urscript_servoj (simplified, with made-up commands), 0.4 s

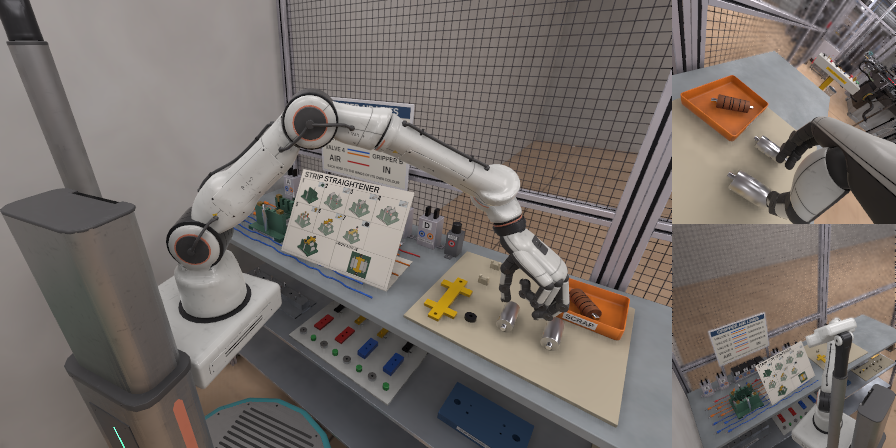R joints 63 40 78 -43 48 47, 347 -681 103, 2 9 -100, -22 -97 -9, 50, tips 21 31 177, 34 102 178, 9 102 178, -14 57 94, -30 56 85. Torso joints 571. Base. Camera -408 -561 640, 80 39 -45, 43 -90 -2
servoj([1.0989, 0.6902, 1.3577, -0.7551, 0.8386, 0.8129])
rq_move(162)
set_thumb([0.021, 0.031, 0.177])
set_index([0.034, 0.102, 0.178])
set_middle([0.009, 0.102, 0.178])
set_ring([-0.014, 0.057, 0.094])
set_little([-0.030, 0.056, 0.085])
set_torso([0.571])
set_base([0.000, 0.000, 0.0000])

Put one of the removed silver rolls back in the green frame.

servoj([1.0945, 0.6424, 1.4238, -0.7519, 0.8318, 0.8133])
rq_move(161)
set_index([0.034, 0.103, 0.178])
set_middle([0.010, 0.102, 0.178])
set_base([0.000, 0.000, 0.0002])
